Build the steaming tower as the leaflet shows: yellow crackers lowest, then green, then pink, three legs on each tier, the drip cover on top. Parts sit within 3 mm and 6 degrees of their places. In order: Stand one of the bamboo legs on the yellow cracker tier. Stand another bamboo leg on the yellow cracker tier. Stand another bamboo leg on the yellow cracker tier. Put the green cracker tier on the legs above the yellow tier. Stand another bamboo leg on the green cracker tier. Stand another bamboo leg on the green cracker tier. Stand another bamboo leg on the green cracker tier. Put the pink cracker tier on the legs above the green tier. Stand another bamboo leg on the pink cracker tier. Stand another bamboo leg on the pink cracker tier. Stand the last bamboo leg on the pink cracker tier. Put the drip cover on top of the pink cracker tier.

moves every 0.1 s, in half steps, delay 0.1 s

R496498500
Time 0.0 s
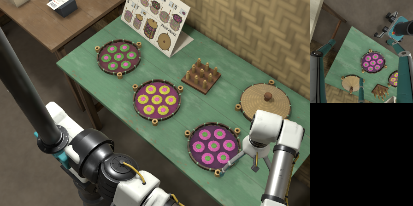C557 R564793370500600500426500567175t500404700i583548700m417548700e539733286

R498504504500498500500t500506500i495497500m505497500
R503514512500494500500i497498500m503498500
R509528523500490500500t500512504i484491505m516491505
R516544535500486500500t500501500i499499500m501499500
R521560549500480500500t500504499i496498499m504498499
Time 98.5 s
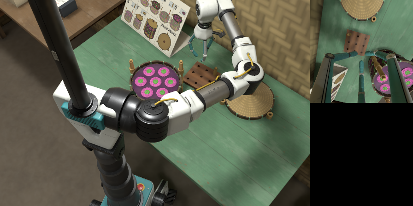C557 R542823520499600499421499439029t500479699i518510700m482511699e563749434

R582596537
R574592531
R560584526
R541566517
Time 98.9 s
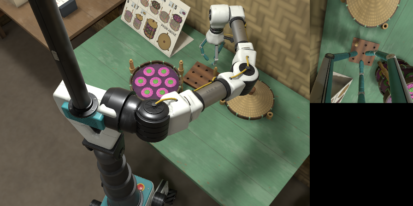C557 R554837525499600499421499439029t500479699i518510700m482511699e559755437

R525550510
R510530505
hold
hold
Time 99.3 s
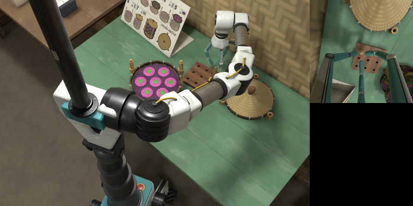C557 R558845527499600499421499439029t500479699i518510700m482511699e557757439

R498498498
hold
hold
R496510498
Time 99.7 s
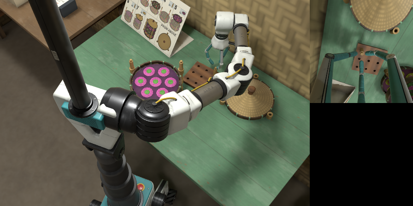C557 R559846527500600500421500439029t500479699i518510700m482511699e557757439

R496524498
R496542496
R498552496t500502500i497499500m502498500
R498550498t500505500i495498500m504497500
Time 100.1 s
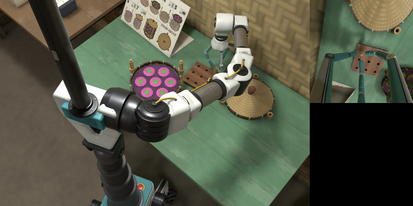C557 R558850527500600500421500439029t500479699i518510700m482510699e555760440

R498540498i495498500
R496524498t500505500i496497500m504498500
Rt500505500i496497500m504498500
Rt500505500i496497500m504498500
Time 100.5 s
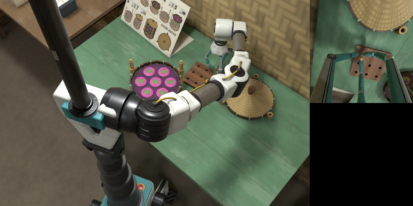C557 R558857527500600500421500439017t500485699i513507700m487507700e554762440

Rt500501499i498499499m502499499
Rt500505497i491495496m509495496
Rt500510496i485491494m515491494
Rt500513496i482490493m518490493
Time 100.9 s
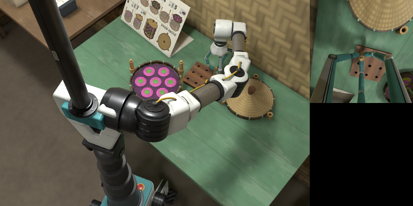C557 R558857527500600500421500439014t500487699i511507699m488507699e554762440

hold
R498490498i483491493
R498480498
R496464498
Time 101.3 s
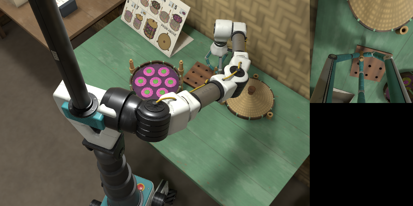C557 R559857527500600500421500439013t500488698i511506699m488506699e554762440

R496450498
R490430493
R483408485
R470390474
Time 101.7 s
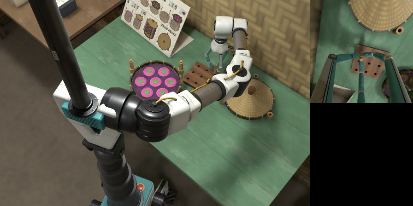C557 R558849527500600500421500439013t500488698i511506699m488506699e557758438

R456384463
R441388448
R430396438
R419406429
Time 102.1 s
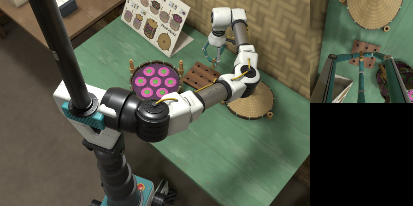C557 R551831521500600501421501439013t500488698i511506699m488506699e564751431

R413416423
R407428418
R403438416
R400446412
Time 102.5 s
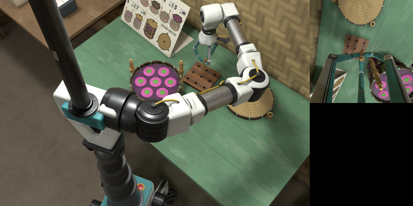C557 R538818509500600501421501439013t500488698i511506699m488506699e568748424

R398454410e516486471
R398460408
R396466408
R396470408
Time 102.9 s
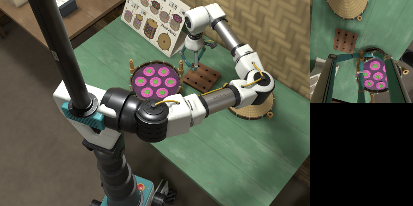C557 R520811493501600501421501439013t500488698i511506699m488506699e570746421

R394474408
R394480406
R392486407
R392492407t500511496i482490492m518492492
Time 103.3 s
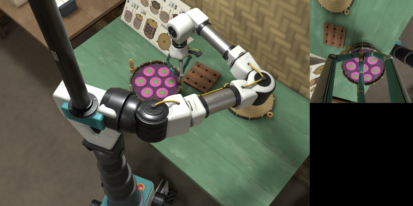C557 R505807481500600501421501439013t500488698i511507699m488506699e570746422

R394498406
R398504410
R409510418e474516538
R426516435e478516531
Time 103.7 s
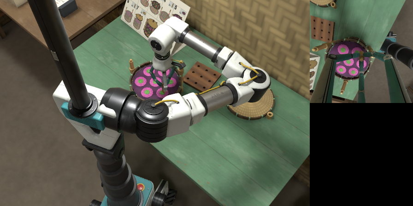C557 R487808465500600501421501439013t500488698i511506699m488507699e566749429

R449522455
R470522474
R485514487
hold
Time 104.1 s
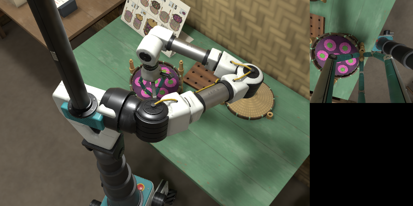C557 R481811459500600500421500439013t500488698i511506699m488507699e563751432

hold
R496500498
hold
hold
hold
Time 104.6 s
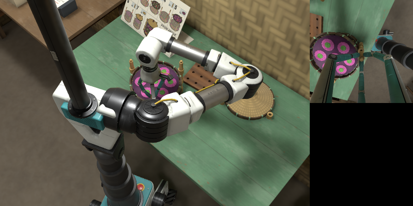C557 R481812459500600500421500439013t500488698i511506699m488507699e563752432

hold
R498500500
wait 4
R496502500i481491492m517491493
R498506500
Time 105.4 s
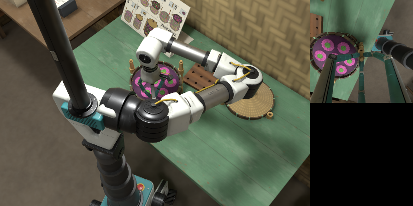C557 R481812459500600500421500439013t500488698i511506699m488507699e563752432

R498510500
R498512500
R498512498
R498512498
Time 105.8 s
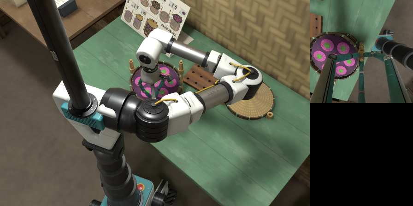C557 R481814459500600500421500439013t500488698i511507699m488507699e563753431

R498512498
R496512498
R496512500
R496512500
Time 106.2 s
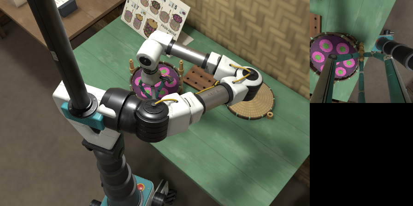C557 R481816459500600500421500439013t500488698i511507699m488507699e563754431

hold
R498504498
hold
hold
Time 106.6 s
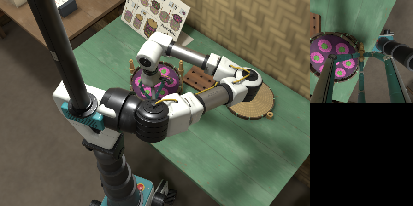C557 R481817459500600500421500439013t500488698i510507699m488507699e563755430

R498498498t500505498i491495496m509496497
R496496498t500499500i500500501m501500500
R496494498i501500500m499500500
R496490498t500499500i501501500m499501500
R498484500t500498500i501501499m498501500
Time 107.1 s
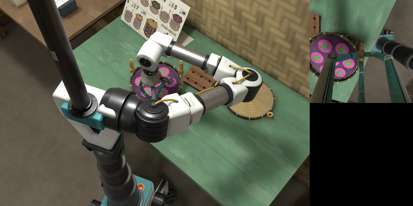C557 R481817459500600500421500439016t500487698i512508700m486507699e563754431

R498476500t500497500i502501500m498501500
R500458500t500491500i508504500m493504500
R504440500t500486501i513507500m489507500
R524430506t500488501
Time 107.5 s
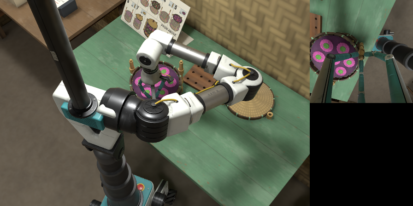C557 R481811459500600500421500439034t500477699i520512699m479512699e564752431

R551436513
R586456523m498501500
R612478531t500499500
R631500536
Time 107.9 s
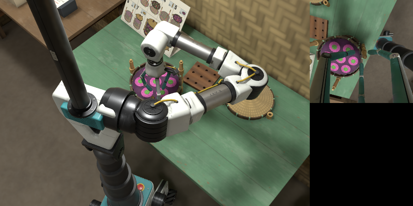C557 R490804462500600500421500439047t500471699i526515699m474515699e570746422

R637516538
R639526537e535488392
R637534538e526488406
R637538538
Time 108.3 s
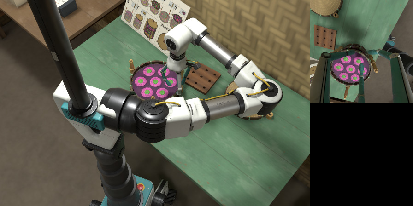C557 R512806468499600500421499439048t500470699i526515699m474515699e576744405

R635542538
R633544538
R633546536
R633548536
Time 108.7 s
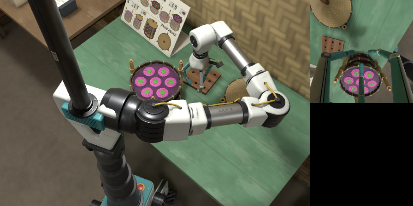C557 R537814475499600499421499439048t500470699i526515699m474515699e577744396

R633550536
R633552536
R633552536
R630554534
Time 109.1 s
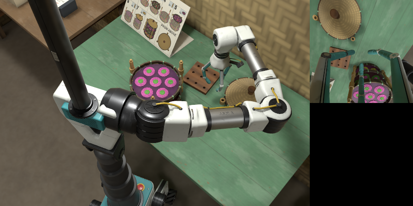C557 R558823481499600499421499439048t500470699i526515699m474515699e577746394

R629556536
R628556534
R626556534
R618554533
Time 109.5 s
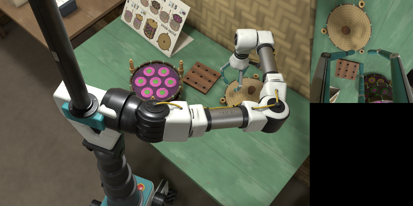C557 R580832486499600499421499439048t500470699i526515699m474515699e576749398

R606548529
R584538523
R559526516
R533512508
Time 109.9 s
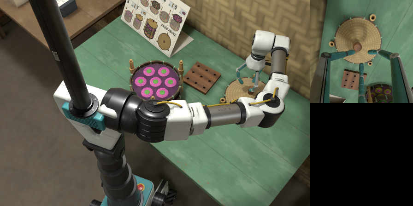C557 R595840490499600499421499439048t500470699i526515699m474515699e574752405

R514504503
hold
hold
hold
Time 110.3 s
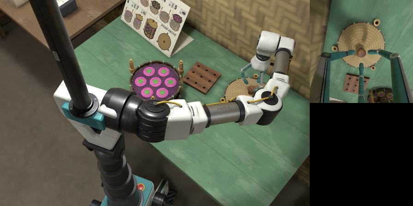C557 R597841491500600500421500439048t500470699i526515699m474515699e574752406

hold
hold
hold
R496494498
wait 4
R498512498
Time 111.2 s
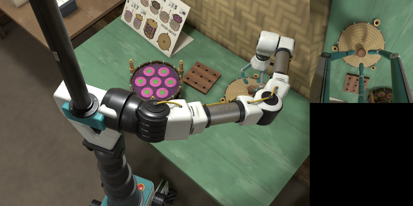C557 R597840491500600500421500439048t500470699i526515699m474515699e574752405

R498528498
R496544498
R496548500t500503500i498499500m502499500
R496540500t500505500i496498500m504498500
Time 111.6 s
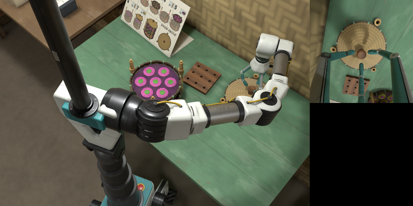C557 R597846491500600500421500439047t500470699i526515699m474515699e573754406

R496530500t500505500
Rt500505500i496498500m504498500
R498506498t500505500i497497500m504498500
Rt500505500i497497500m504498500
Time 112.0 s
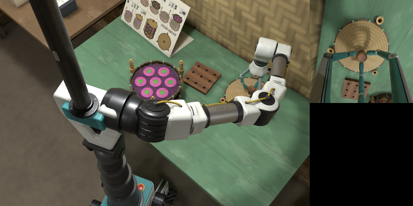C557 R597850491500600500421500439034t500478700i521512699m480512700e573756407

Rt500501500i496497500m504497500
Rt500504499i495497499m505496499
Rt500511496i486492495m513492495
Rt500518494i479488492m522487492
Rt500518494i478487491m523487491
R496492498
R496486498e502490502
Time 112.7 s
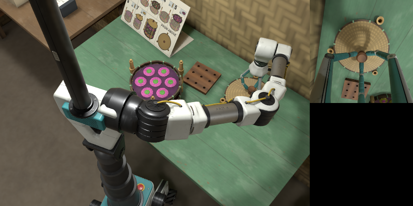C557 R597850491500600500421500439030t500480699i519511699m481512699e573756407

R496478498
R496470498500502498500t500516495m522486491
R494458498500504500500
R492440499500508500500
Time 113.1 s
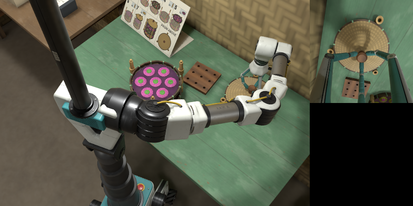C557 R597846491500600500420500440030t500480699i519511699m481512699e574754406

R488420499500510500500
R480400499500514500500
R468386500500516500500
R456378499500518500500
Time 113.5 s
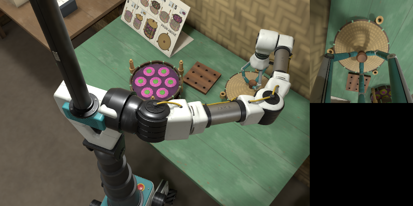C557 R594831491500600500416500446030t500480699i519511699m481512699e575748404

R442376500500520500500
R432378498500520500500
R420384499500520500500
R412392498498520502500
